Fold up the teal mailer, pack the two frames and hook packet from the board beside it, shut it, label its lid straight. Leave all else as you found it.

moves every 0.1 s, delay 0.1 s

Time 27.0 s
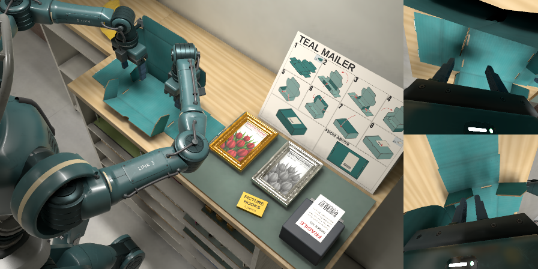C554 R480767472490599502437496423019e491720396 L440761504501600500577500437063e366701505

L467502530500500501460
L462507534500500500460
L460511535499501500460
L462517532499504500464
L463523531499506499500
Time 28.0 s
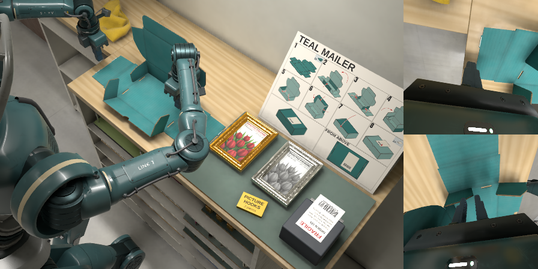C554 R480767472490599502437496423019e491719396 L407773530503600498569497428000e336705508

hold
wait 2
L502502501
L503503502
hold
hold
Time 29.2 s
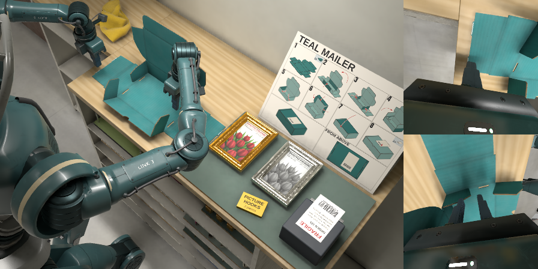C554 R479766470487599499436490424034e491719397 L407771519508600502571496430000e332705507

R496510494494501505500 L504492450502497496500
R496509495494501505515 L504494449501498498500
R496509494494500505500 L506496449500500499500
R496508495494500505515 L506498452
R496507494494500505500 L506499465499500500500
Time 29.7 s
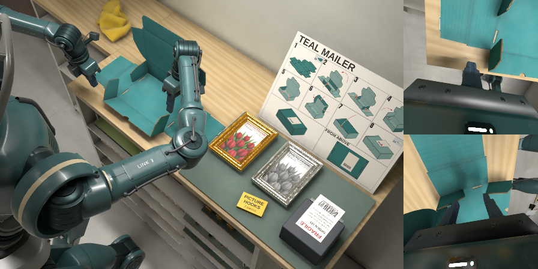C554 R477765468480598491436480425063e490719398 L410767489513599506573494431000e332704508

R496507495494500505515 L507500481
R496507494493500505500 L514500491
R496507495494500505515 L520499497
R496506494494500506500 L517500503
R496506495494500505511e497499504 L511501507
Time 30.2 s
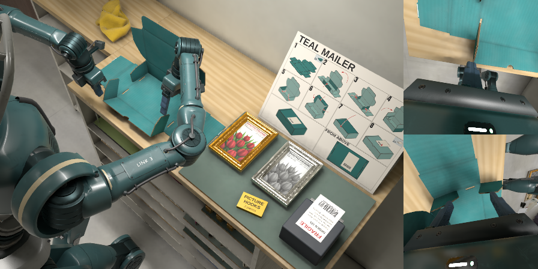C554 R475763465474595484438471427089e489719400 L417766484513599505573494432000e341705508

Re498497504 L509499511
L511495514
R499510498497500503500 L513494516
L514496517
L513499515
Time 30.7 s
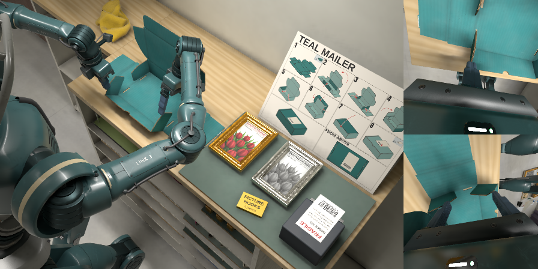C554 R474762465473595482438469428095e489717400 L422764490513599505573494432000e343704508

L511502513
L508503509
L505503506
hold
hold
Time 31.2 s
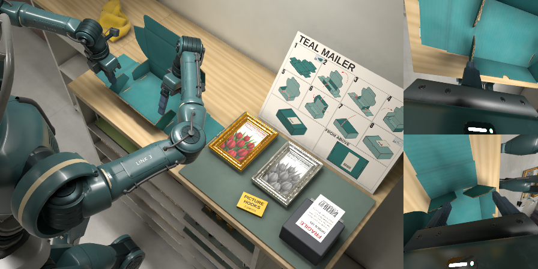C554 R474762465473595482438469428095e489717400 L426763494513599505573494432000e346703508

hold
R501513500500502499500
R502516502504504495492
R503517502507504493500
R503517501507501493486
R503515501504500495500
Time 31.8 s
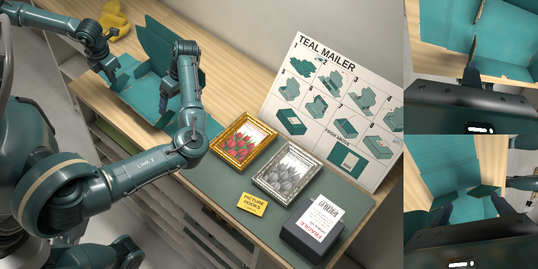C554 R475764466480598492434480428086e491718396 L426763495513599505573494432000e346703508

R504515501501501497490 L499502502
R504516502501501498500 L491499510
R504516502502500497489 L484496520499501501500
R504517503502500497500 L483499530499502502500
R503517502502500497490 L487504537498504503500
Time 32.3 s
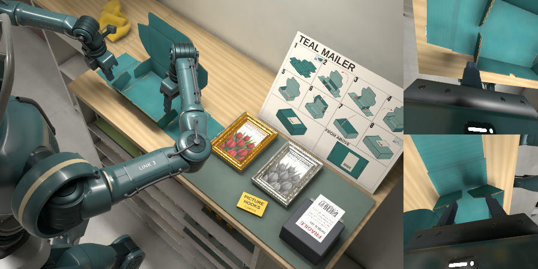C554 R477765468485599498433488427060e492718395 L422763499513599505572494431000e342703508

R503517502502500497500 L488508542498505503500e493498500
R503516502502500497493 L488510544498504503500
R503518502 L487513544498504504500
R503517501499500500493 L487518542498504504500
L488522539499503504500
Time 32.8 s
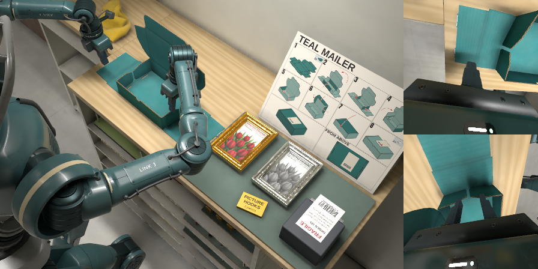C554 R478767469489599502432494427040e493720394 L414766520508600500567495426000e337704508

R500516499 L489522534499503504500
L493514522
L498507510
L501503503500500500500
hold
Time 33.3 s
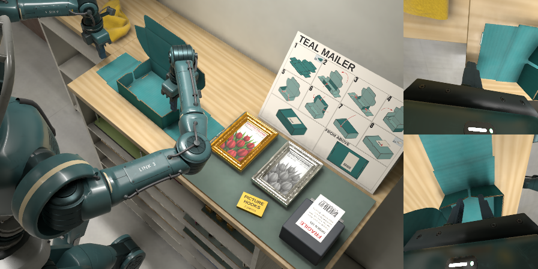C554 R479767470490599502432495427034e493720395 L409774535503600498564496424000e340707508

L501501501
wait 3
L505501504500501501500
L508502507500502501500
L507510505
L503518502
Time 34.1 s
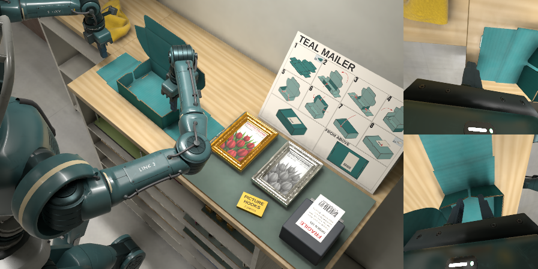C554 R479767470490599502432495427034e492720395 L411774536502600498563497423000e342707508

L501518500
L502513500
L504508497
L507503495500500499500
L507498495503501493500
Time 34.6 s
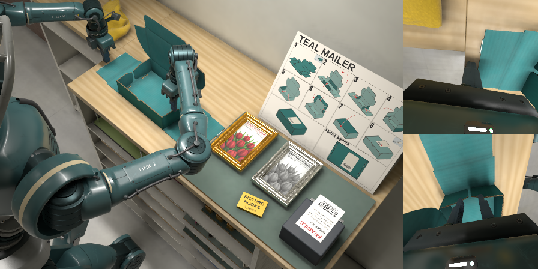C554 R479767470490599502432495427034e492720395 L411781536502600498563497423000e344710508

R500516499 L505493497507501487500
L504487498505500483500
L506483496501500482500
L508479494494499484500
L510477492487498488500
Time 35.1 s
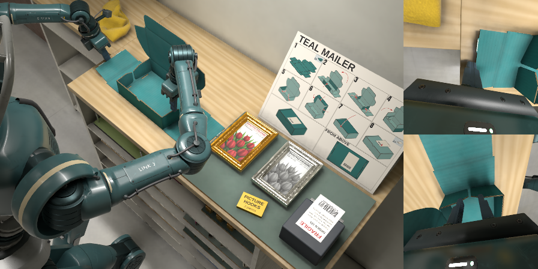C554 R479767470490599502432495427034e492720395 L413776534524597506562489422000e331709507

L510483492486499492500
L510489493489500494500
L510492493490500495500
L511496492490500495500
L515516487487500495500
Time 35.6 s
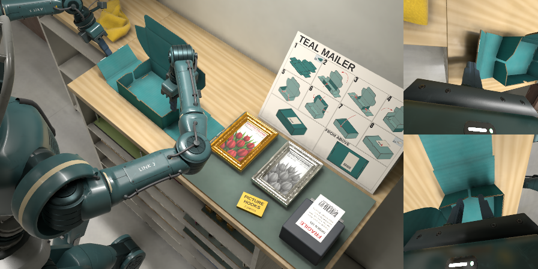C554 R478767470490599503432495427034e492720395 L417767530539591488560465428000e328709507

L519533483486500496500
L517522484490500498500
L514496487496500499515
L515487485499501501500e506491502
L516482486501501501535
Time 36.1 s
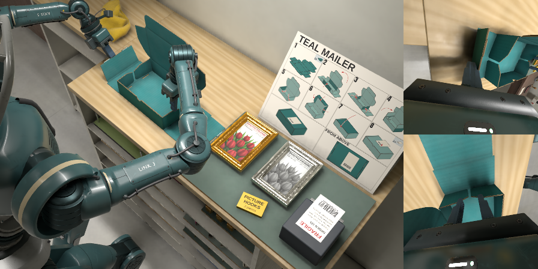C554 R479767470490599502432495427033e493720395 L424772524545585473558450436000e333714507

L517484487501500500500
L519489485501500499538
L519494485502500498500
L517497487503500498500
L511500492
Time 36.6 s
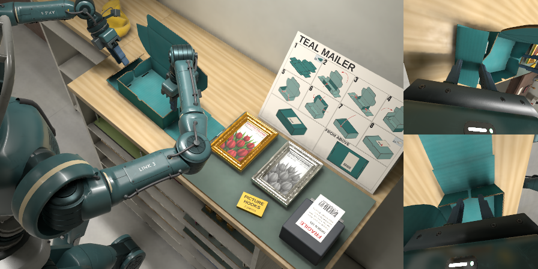C554 R478767470490599502432495427033e492720395 L432765516545586476557451434044e337711508

L507500496501500500500
hold
L502501500500500500500
hold
hold
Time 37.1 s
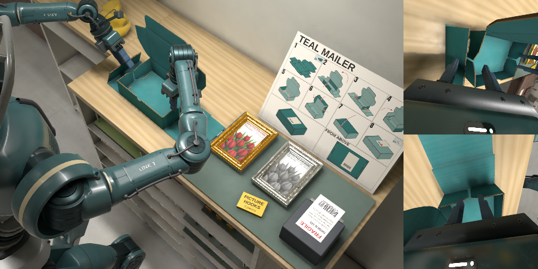C554 R478767470489599502432494427033e492720395 L435764514546586478557453433055e338710508

L509499486503500496500
L515498474507500493497
L515502476509500491500
L511508487509500491500
L506512495511498496495
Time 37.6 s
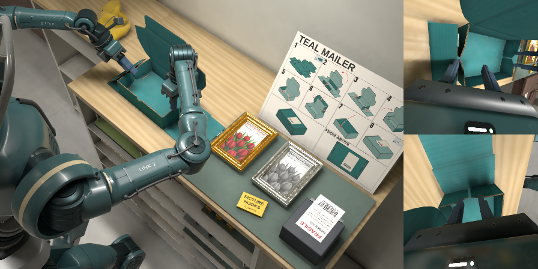C554 R478767470489599503432495427033e492720395 L440764506554583488552455428052e337710508

L503513499512496502490
L502513501510495505500
L500514502507496506492
L499513502506496506500e511496501
L499512502506496507500e512495501
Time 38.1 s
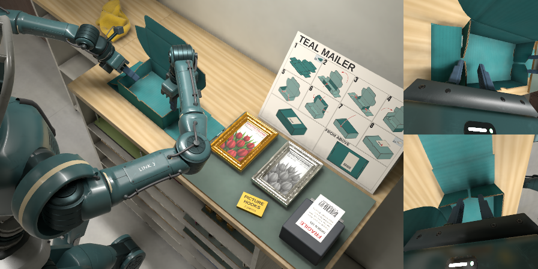C554 R478767470489599503432495427033e492720395 L441770505551586507559471424033e339711508

L498512503506495508500e514500500
L497513503505495508497e513501500
L496511503506495507500
L496511501507495506500
L494511501507495506500
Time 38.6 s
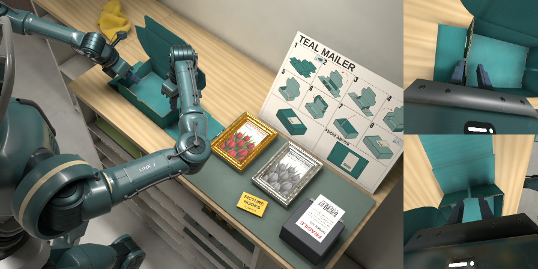C554 R478767470489599503432495427033e492720395 L441772505541589522567487427029e346709508

L492512501506495507500
L491512500508493510500
L490511501510491512471
L491509504507493510500
L493509504
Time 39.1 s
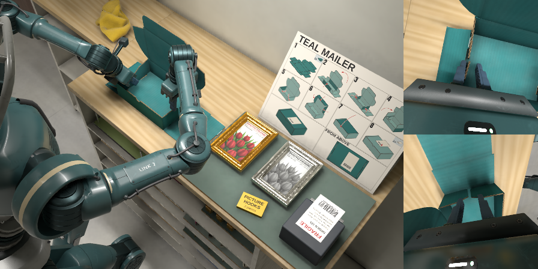C554 R478767470489599503433495426033e492720395 L439773505527587541575508434018e355708507

L494509502498500501500
L495508502496501499500
L497509502495501499500
L499509501496501500500
L499509501497501500500
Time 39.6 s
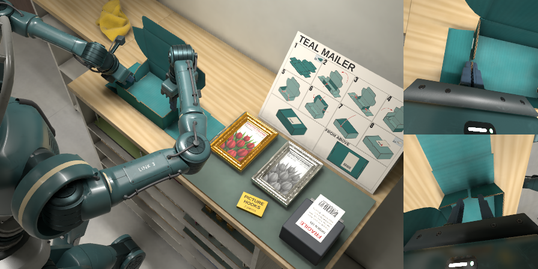C554 R478767470489599503433495426033e492720395 L437773506532588536572502431002e351708508

L499509501497500500500
hold
hold
L499506501498497501516
L500504501498495502524
L499503502498496502500
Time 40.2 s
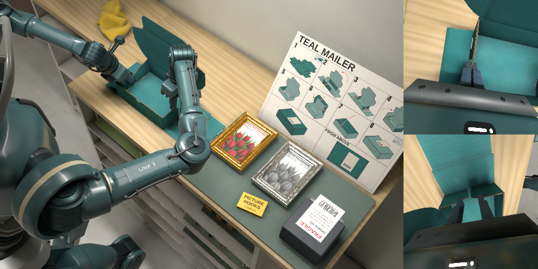C554 R478767470489599503433495426033e492720395 L438773505534588535572500431006e350709508

L497502505496499502523
L494497508493501501500
L490494512489503501519
L487492515486504499500
L483493518485504500508
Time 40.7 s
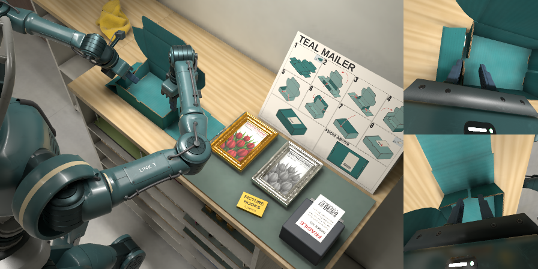C554 R478767470489599503433495426033e492720395 L439767505537590522570488429047e345706508

L479497520486502503500
L478503522489500506500
L476509524494498512500
L476513524499497516504
L481514518501498515500
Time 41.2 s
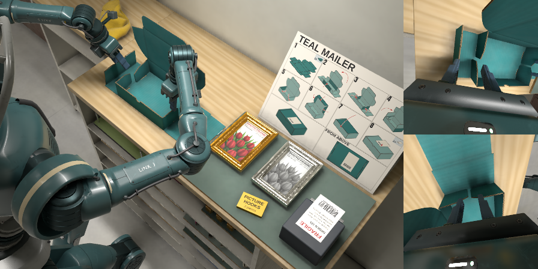C554 R478767470489599503433495426033e492720395 L430761513533594506570480431051e338704508

L486510513501498511500
L492506508501499507500
L496502505501499504500
hold
hold
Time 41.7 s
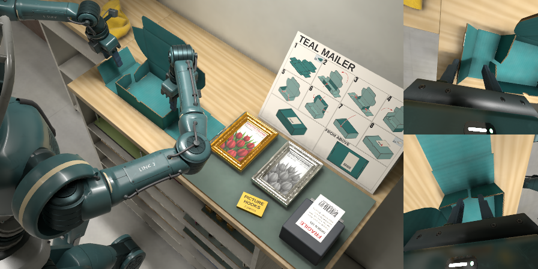C554 R478767470489599503433495426033e492720395 L423764519515598509574495433054e341703508

hold
L500507503496501496494
L500513504493502492500
L499516505491502490494
L499515504492502491500
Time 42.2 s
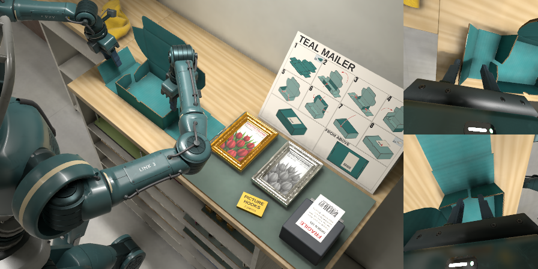C554 R478767470489599503433495426033e492720395 L422767520521598504572488432048e338705508

L500509503495501495496
L501504502498501498500
hold
L501501501500500500494
hold
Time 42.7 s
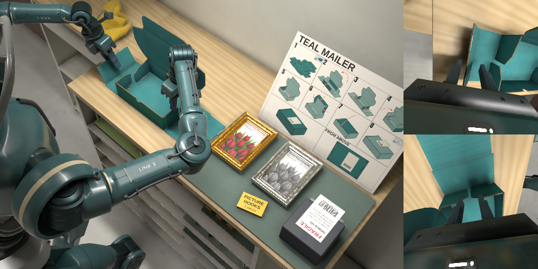C554 R478767470489599503432495426033e492720395 L422770521530595496569476432040e334708508

L501501501500500501494
hold
L501502501500500500494
hold
L501501500500500500494
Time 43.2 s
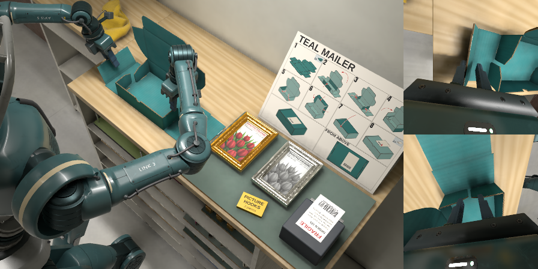C554 R478767470489599503432495426033e492720395 L422770521529596497569476432022e334708508

hold
L501501501499500501494
hold
L502502501500500500497
hold
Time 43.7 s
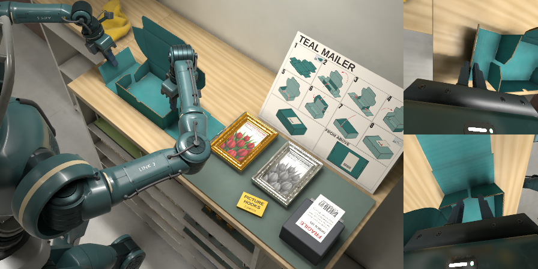C554 R478767470489599503432495426033e492720395 L422770521529596496569476432010e334708508

L500502502500500500497
hold
L499502503501500501500
L500499503502500503500
L500494502504500505500
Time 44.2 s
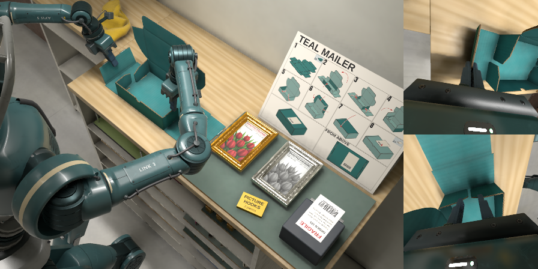C554 R478767470489599503432495426033e492720395 L423770520530595495569474433003e334708508

L502488500505500506504
L504484498506499506500e512485502
L508481494507499507500
L512479491508499508500
L516481488507499507500
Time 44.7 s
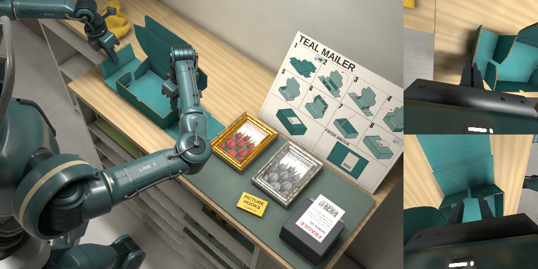C554 R479767470489599502432494427033e492720395 L424763519521598504573488433002e339702508

L519484485505499506500
L522488482504499505500
L522492482504498505500
L520496483504498504500
L519498485504499504500
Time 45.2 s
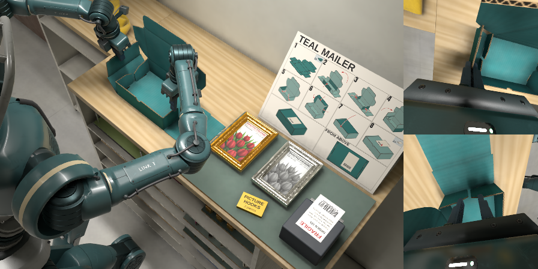C554 R478767470489599502432494427033e492720395 L432754512506598517575507434002e355696507

L514500490502499503500
L508501495501499501500
L501503502
L495504507
L489506513
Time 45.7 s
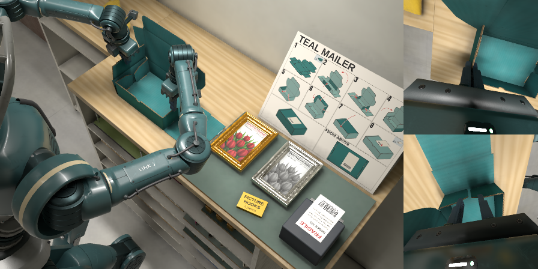C554 R478767470489599502432495426033e492720395 L437753508501597522575514435002e363694506

L485509516498500498500
L485512516498500498500
L487513514498499498520
L493509509
L498504504
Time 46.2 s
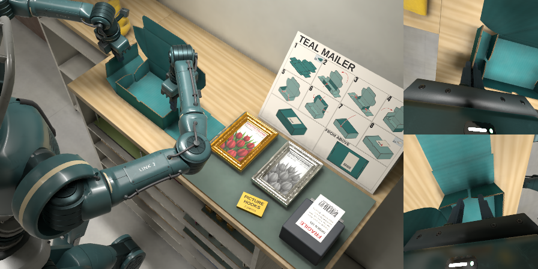C554 R478767470489599503432495427033e492720395 L429758514504598520575510435003e353697508

hold
hold
hold
L501499501
L501487502499501499500
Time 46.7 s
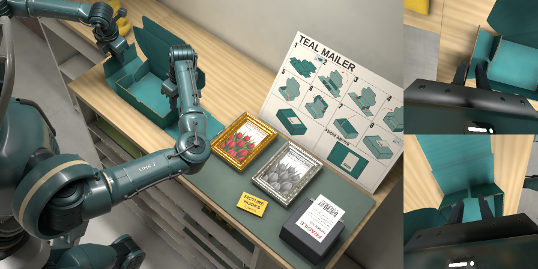C554 R478767470489599503432495426033e492720395 L428758515504598520575510435022e352698508

L500476502498501498494
L499480503497501498500
L498491504497500498500
L495500508495501495494
L492504511493502493500
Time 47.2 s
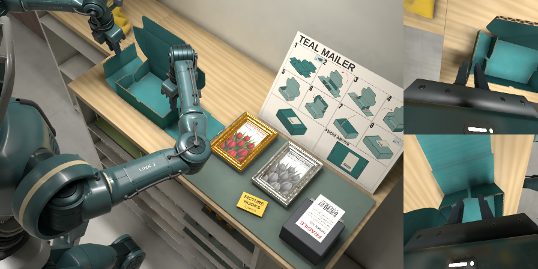C554 R478767470489599503432495426033e492720395 L427750516508598515575504434012e349695508

L487507514490502491497
L486509516488502489500
L487512516487503489497
L490514513488503489500
L494518508489502490500
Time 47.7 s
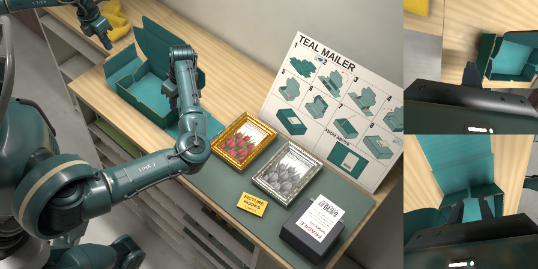C554 R478767470489599503432495426033e492720395 L420754524527596495570477432000e334701508

L497519505489502491500
L499515503492501494500
L500508502497501497500
L501503501499500499500
hold
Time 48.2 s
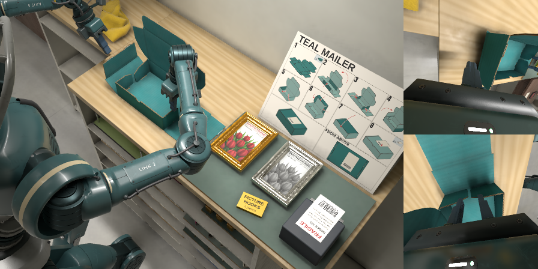C554 R478767470489599503432495426033e492720395 L418761525538591482564460435000e328707507

L501501501500500500500
hold
L502505500499500500500
L508520495496501496500e503507500
L514535491493502492500e506514500
L516536488493502493500e507519499
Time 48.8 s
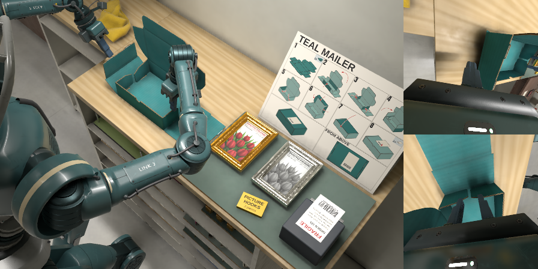C554 R478767470489599503432495426033e492720395 L420766524542588478562455436000e329708507

L517527486495501495500e510516500
L518508485497501496500
L518493486497501497500
L518486486496501496500
L516486487495501495512
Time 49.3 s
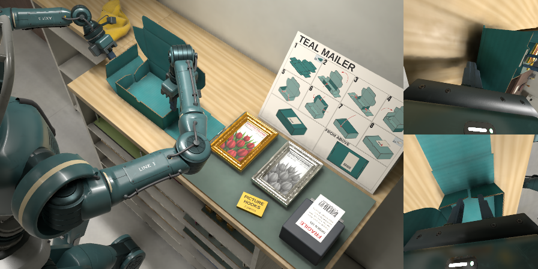C554 R478767470489599503432495426033e492720395 L429772516549582470556444438000e333714507

L513489487492501493500
L510492487490502490527
L507493490493502491500
L507493492497501494530
L507494492502500499500
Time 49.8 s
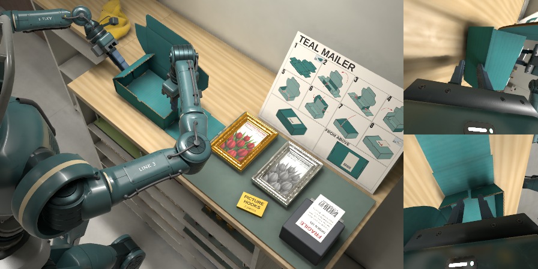C554 R479767470489599502432494427033e493720395 L434766511560570461546430445033e333717506

L507497492506500502500
L507498492508500504500
L508500491507500504500
L508501492505500503500
L508504492
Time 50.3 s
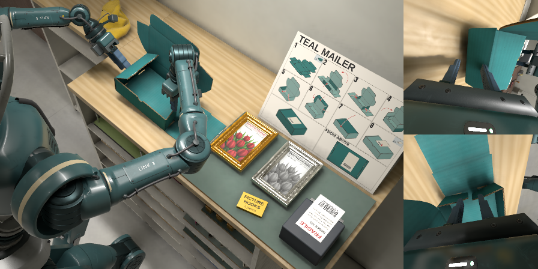C554 R479767470490599501432494427034e492719395 L435763509558576470550438439048e332713507

L508504493502501501500
hold
hold
hold
L504504495498500502494
L499504496496498504500
